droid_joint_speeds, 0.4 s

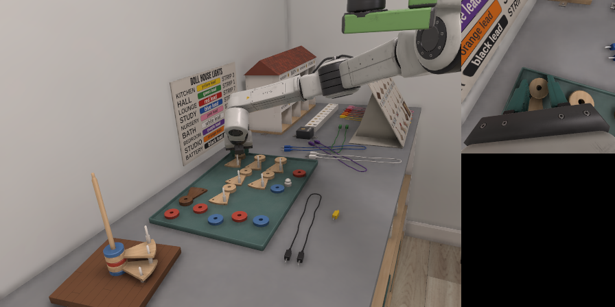R joints 50 72 -95 55 -148 64 83, 966 -331 32, 35 -60 -72, -86 -51 0, 38. Torso joints 406. Base. Camera 351 672 509, 51 -77 -38, -85 -51 -10

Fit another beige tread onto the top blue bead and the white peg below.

[0.03, 0.04, 0.01, 0.07, 0.03, 0.05, -0.01, 0.68, 0.000, 0.000, 0.000, 0.000]
